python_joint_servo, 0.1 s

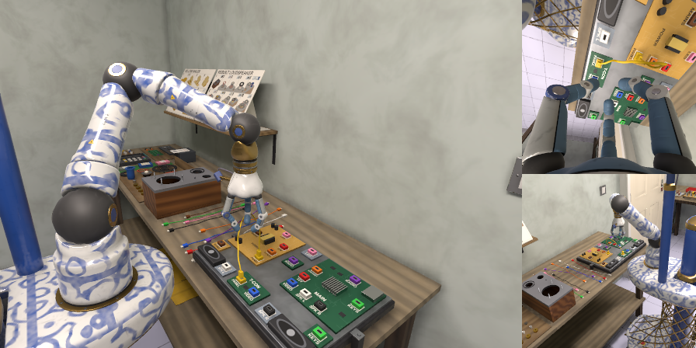R joints -60 42 -94 123 47 68 -46, 404 -69 210, 2 0 -100, 98 -19 2, 34, tips 0 -25 147, 21 12 147, -22 12 146. Torso joints 564. Base. Camera 17 -637 588, 57 75 -33, 80 -60 2
arm.servo_j([-1.045, 0.737, -1.642, 2.147, 0.822, 1.184, -0.798])
arm.gripper.move(0.034)
arm.move_thumb(0.000, -0.025, 0.147)
arm.move_index(0.021, 0.012, 0.147)
arm.move_middle(-0.022, 0.012, 0.146)
torso.move(0.564)
base.move(0.000, 0.000, 0.000)

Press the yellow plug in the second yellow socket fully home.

arm.servo_j([-1.051, 0.658, -1.604, 2.180, 0.762, 1.103, -1.066])
